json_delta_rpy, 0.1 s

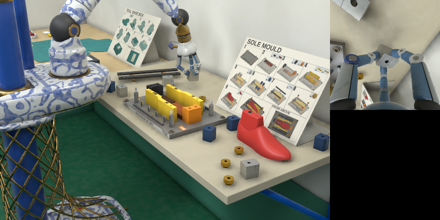R 602 -46 898, 22 -3 -97, 95 -24 22, 31, tips 0 -21 144, 23 10 146, -23 9 146. Base. Camera -428 -1516 1487, 47 79 -40, 85 -52 -1

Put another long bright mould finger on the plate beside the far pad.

{"arm": {"position": {"x": -0.9, "y": -3.1, "z": 7.1}, "rotation": {"roll": 0.9, "pitch": 1.2, "yaw": -6.3}, "grip": 0.11, "middle": {"middle_x": 0.1, "middle_y": 1.0, "middle_z": 0.0}}}
